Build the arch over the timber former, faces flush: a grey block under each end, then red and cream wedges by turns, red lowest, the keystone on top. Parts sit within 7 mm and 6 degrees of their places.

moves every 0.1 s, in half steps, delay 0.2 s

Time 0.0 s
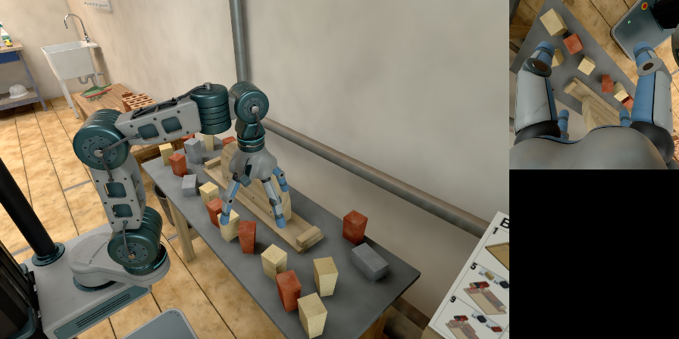C534 R496622396500600500440500580161t500407658i593500658m500593658r407500658e426566383

hold
R500494500
R500480500e500482500
R500464500e500464500
R500452500e500454500
R500452500e500456500
R500458500e500458500
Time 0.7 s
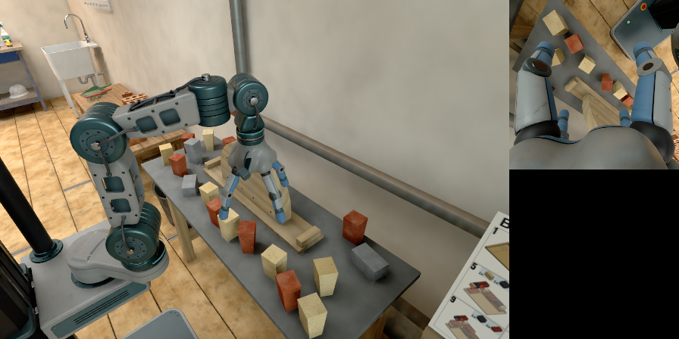C534 R496616396500600500440500580161t500407658i593500658m500593658r407500658e426562383

R500472500e502464499
Re502482499
hold
hold
hold
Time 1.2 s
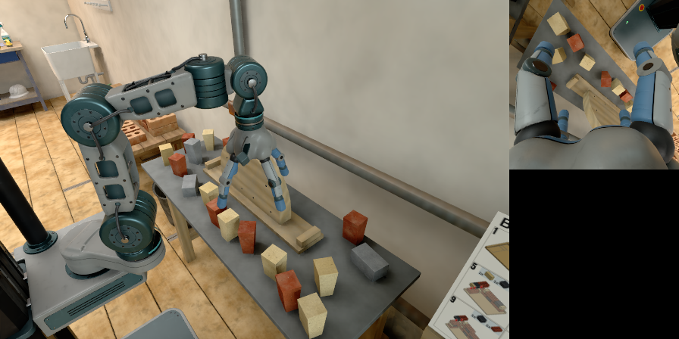C534 R496609396500600500440500580161t500407658i593500658m500593658r407500658e426553383

hold
B503500500
B514500500
B529500500
B540500500
B544500500
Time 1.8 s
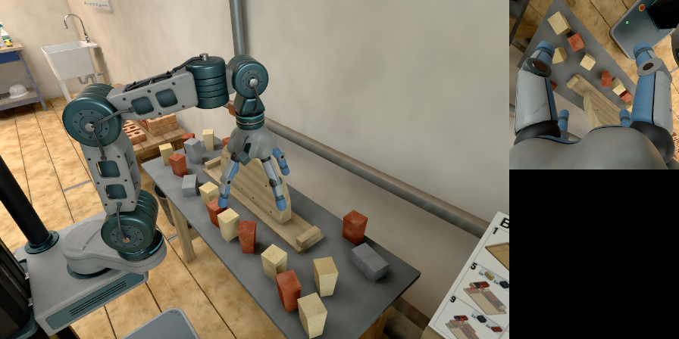C534 R499609398501600500440500580161t500407658i593500658m500593658r407500658e431553387

B538500500
B524500500
B509500501
B502500505
B502500512
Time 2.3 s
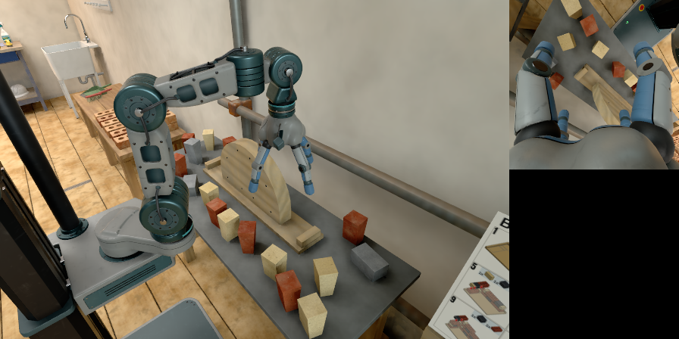C534 R515609410500600500440500580161t500407658i593500658m500593658r407500658e444553396

B503500519
B504500526
B506500532
B507500538
R501500504 B508500543
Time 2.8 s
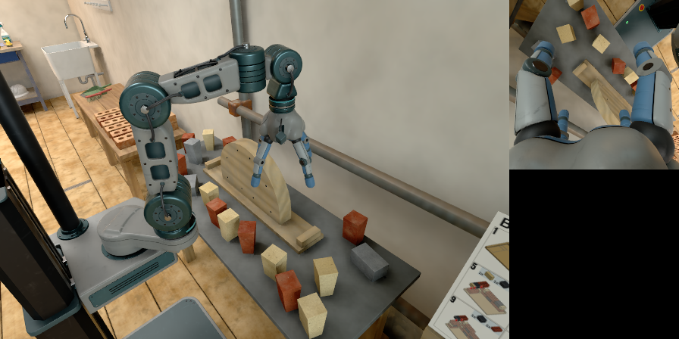C534 R515609417500600500436500577161t500407658i593500658m500593658r407500658e445553400

B509500549
B511501554
B512501560
B512501563
B513501567
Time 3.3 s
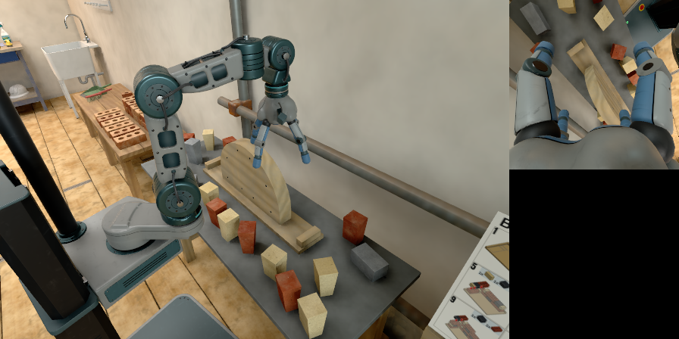C534 R513609442500600500424500565161t500407658i593500658m500593658r407500658e447553413

B514501571
B514501575
R498500501 B515501578
B515501580
B516501581
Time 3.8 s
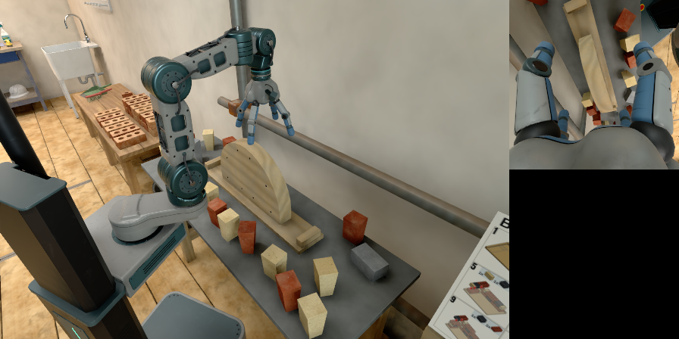C534 R500609482500600500408500540161t500407658i593500658m500593658r407500658e446553438

B516502582
B516502584
B516502583
B516502582
B515502581
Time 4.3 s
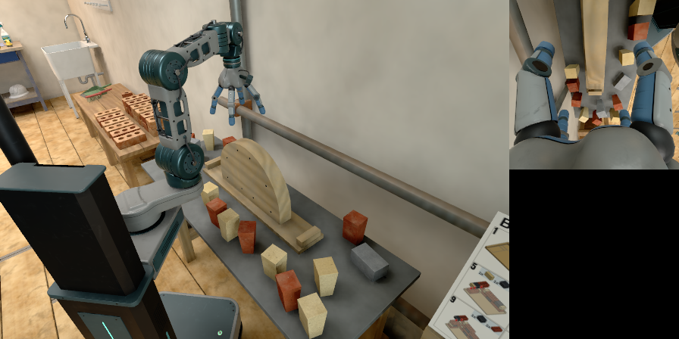C534 R474609520500600500400500509161t500407658i593500658m500593658r407500658e436553460

B515502579
B515502577
B515502574
B514501571
B513501568
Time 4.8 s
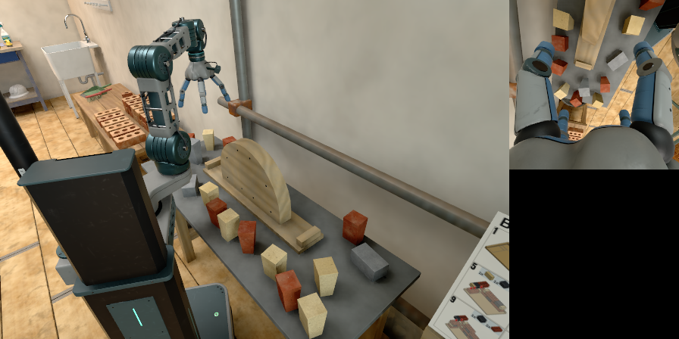C534 R442609544500600500402500481161t500407658i593500658m500593658r407500658e425553475

B512501565
B511501561
B510501555
R502500499 B510501551
B509501545
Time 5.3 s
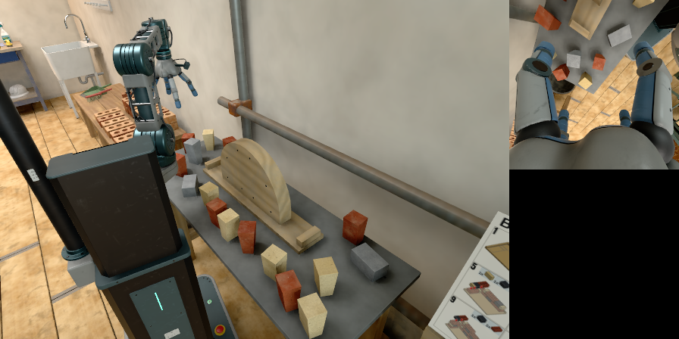C534 R408609558500600500410500456161t500407658i593500658m500593658r407500658e409553487

B507501539
B506501533
B505501528
R501500502 B504501521
B502501514
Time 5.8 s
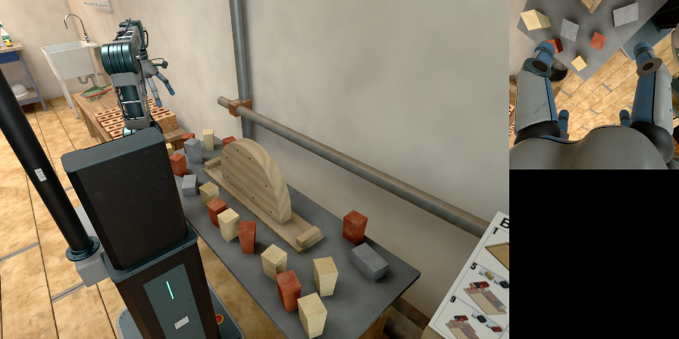C534 R385609562500600500418500442161t500407658i593500658m500593658r407500658e397553492

R504500499 B501501507
B498501503
B489501501
B477501501
B465501505
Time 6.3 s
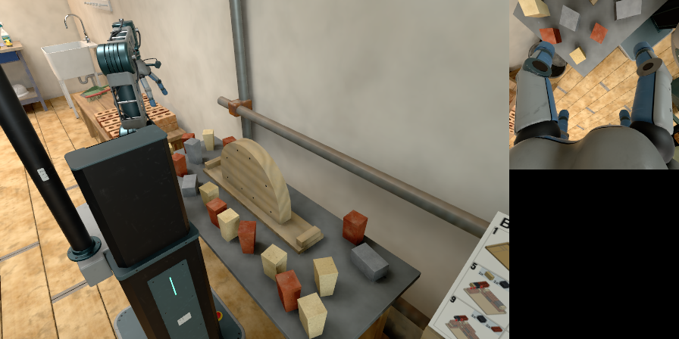C534 R380609562500600500421500439161t500407658i593500658m500593658r407500658e396553491

B456500508
R499500498 B448500508
B442499507
B438499507
B436499505
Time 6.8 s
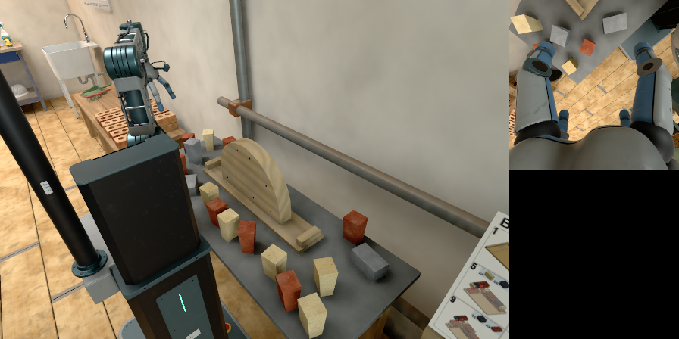C534 R395609544500600500420500439161t500407658i593500658m500593658r407500658e411553471

B437499504
B441499503
B447499503
B454499502
B463499501
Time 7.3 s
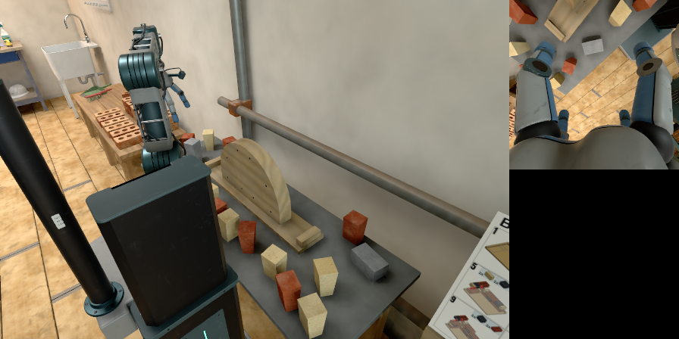C534 R415609517500600500421500439161t500407658i593500658m500593658r407500658e431553445

B474499500
B487499500
hold
hold
hold
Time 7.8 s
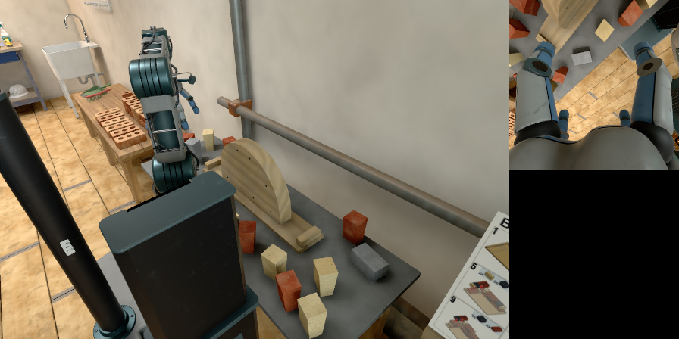C534 R423609505500600500421500438161t500407658i593500658m500593658r407500658e438553435

hold
hold
hold
hold
hold
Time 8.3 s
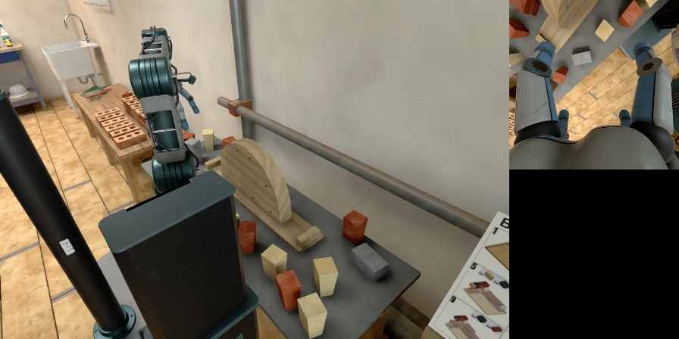C534 R423609505500600500421500439161t500407658i593500658m500593658r407500658e438553436

R500492503500502500500t500512500i488500500m500488500r512500500 B500500500
R498486507499504498500
R496486511493514495500t500511500i489500500m500489500r511500500
R498490514491528492500t500510499i490500499m500490499r510500499
R500506516487542487500t500511500i489500500m500490500r510500500
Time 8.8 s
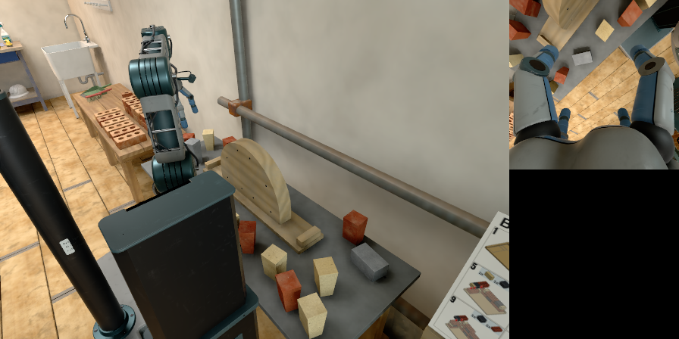C534 R423608506500600500420500440150t500416658i585500658m500585658r415500658e438553437

R501522514485552487500t500511500i489500500m500489500r511500500
R500538513484560490500t500510500i489500500m500489500r511500500
R499546511488564491500t500504500i496500500m500496500r504500500
R500554510492564493500t500504500i496500500m500496500r504500500
R502560509496564495500i497500500m500497500r503500500
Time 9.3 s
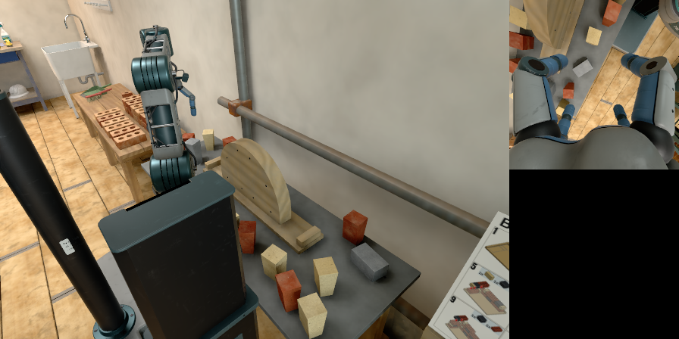C534 R423612510507599485402504481116t500433658i568500658m500568658r432500658e434556451

R502564509502564496500t500511500i484500500m500484500r516500500
R499566508505562496500t500503500i495500500m500495500r505500500e490498497
R499568508509562495500t500498500i501500500m500501500r499500500e485496494
R496570508511564494500
R497568510511564494500
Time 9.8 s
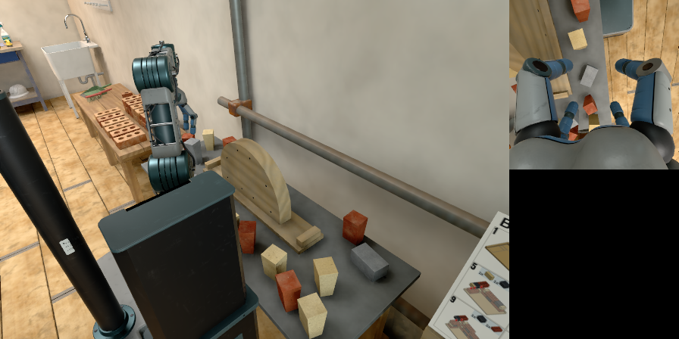C534 R423627512502598481406508533099t500441658i558500658m500558658r442500658e433556453

R499566511511562494500
R496562511508562494500
R497558510506564495500
R497556510506564498500
R496554511507562499500
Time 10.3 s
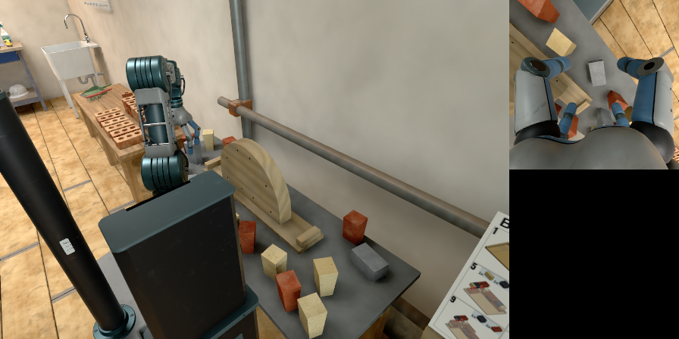C534 R422646515498599489445508583110t500436658i564500658m500564658r436500658e429557455

R496552511506562498500
R497550510506564498500
R497550510503564498500
R497550510503564498500
R496554508503564495500
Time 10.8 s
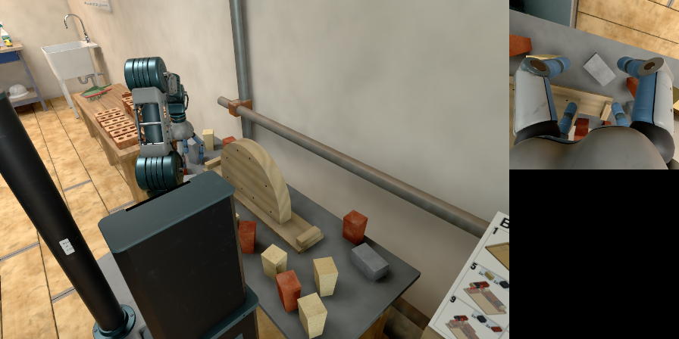C534 R421661518495600496501504600110t500436658i564500658m500564658r436500658e426558459

R496558508503562495500
R493564508503558495500
R496566508501550494500
R496556508500534497500
R497540505502516499500
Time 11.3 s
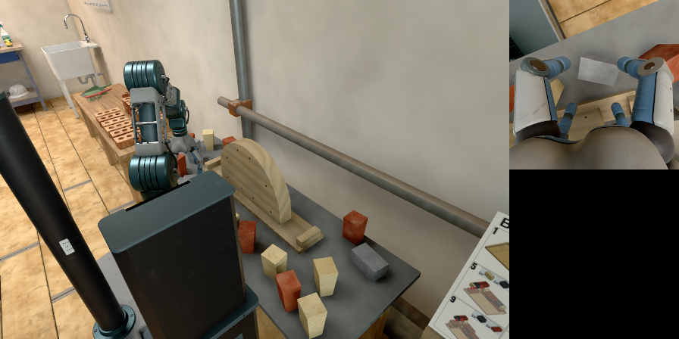C534 R420676520499600500555501584110t500436658i564500658m500564658r436500658e421563468

R498520501
hold
R498500501500500500500
hold
R500500500
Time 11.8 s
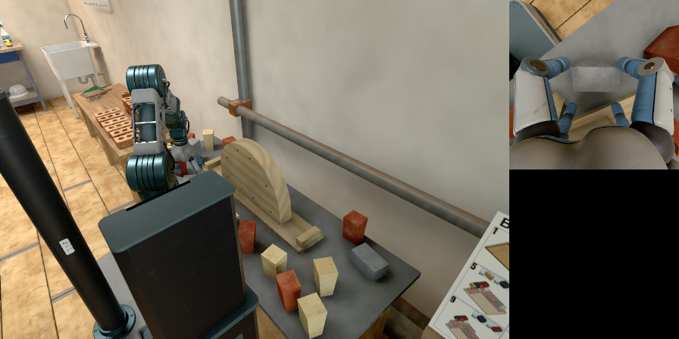C534 R419684521500600500564500577110t500436658i564500658m500564658r436500658e421566472

R500508500
R500522500
R497534500
R497538500
R497534500
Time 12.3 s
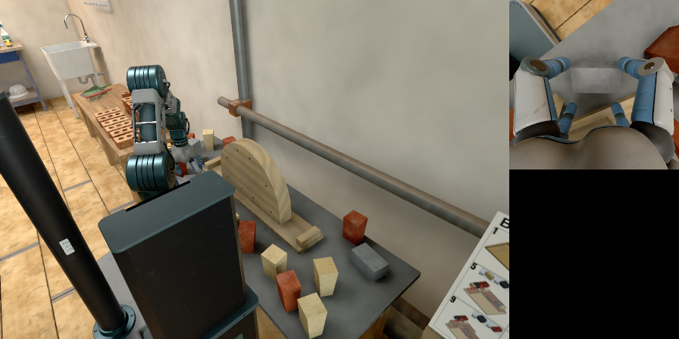C534 R419686521500600500564500577110t500436658i564500658m500564658r436500658e421567473

R500526500
R500516500
hold
hold
hold
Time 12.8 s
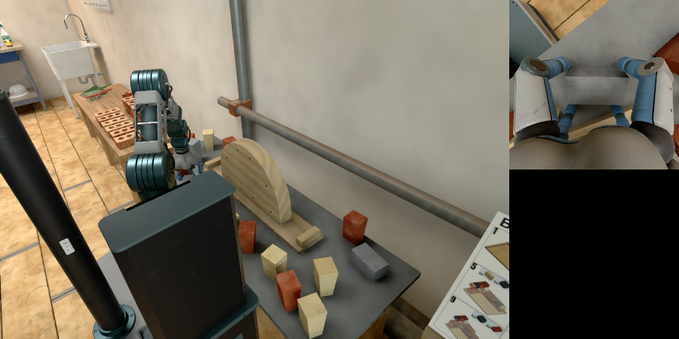C534 R419694521500600500564500577110t500436658i564500658m500564658r436500658e420571478

Rt500511500i489500500m500489500r511500500
hold
Rt500511499i489500499m500489499r511500499
Rt500512499i488500499m500488499r512500499
Rt500501500i499500500m500499500r501500500
Rt500512498i482500496m500481496r518500496
